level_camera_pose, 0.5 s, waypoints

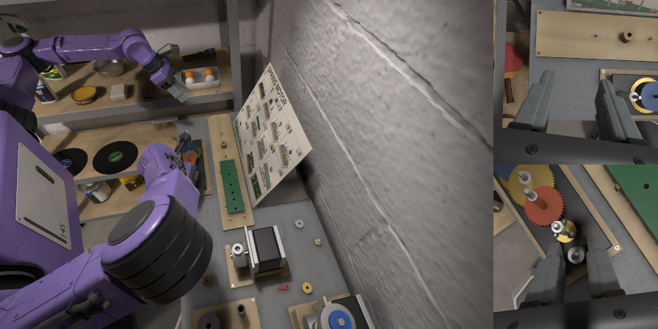R -193 626 443, 11 88 46, 97 0 -23, 26. L -241 533 738, 50 87 3, 6 0 -100, 44. Base. Camera 721, -1 79 61, 100 2 0
R452656361511588546597500477026 L440633434550587503506500400044 B500500500

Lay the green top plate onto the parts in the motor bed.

R464639361503587549600500495051
